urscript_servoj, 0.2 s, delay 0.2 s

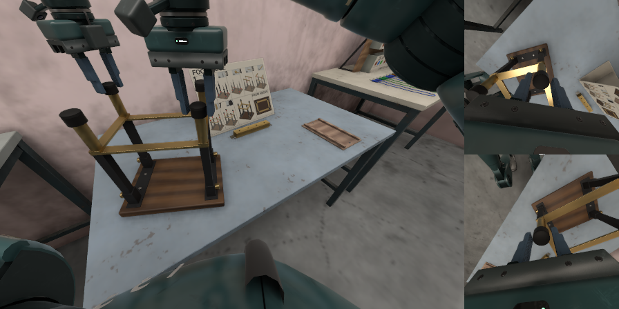R joints 119 -8 -82 66 116 -104 -101, 383 115 306, 0 1 -100, -1 100 1, 39. L joints 144 49 -129 78 121 -102 97, 466 365 311, 0 0 -100, 97 -23 0, 39. Torso joints 225. Base. Head 8 42. Camera 112 11 440, 74 10 -67, 14 -99 0
servoj([2.0839, -0.1376, -1.4307, 1.1585, 2.0232, -1.8134, -1.7594]) # right
rq_move(165) # right
servoj([2.5100, 0.8515, -2.2529, 1.3633, 2.1057, -1.7780, 1.7017]) # left
rq_move(165) # left
set_torso([0.225])
set_base([0.000, 0.000, 0.0000])
set_head([0.1377, 0.7317])

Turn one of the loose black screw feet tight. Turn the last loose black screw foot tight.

servoj([2.0567, -0.1470, -1.3916, 1.1515, 1.9868, -1.8446, -2.6166]) # right
rq_move(176) # right
servoj([2.5272, 0.8414, -2.2878, 1.3630, 2.1243, -1.7652, 2.5650]) # left
rq_move(177) # left
set_base([0.000, 0.000, -0.0001])
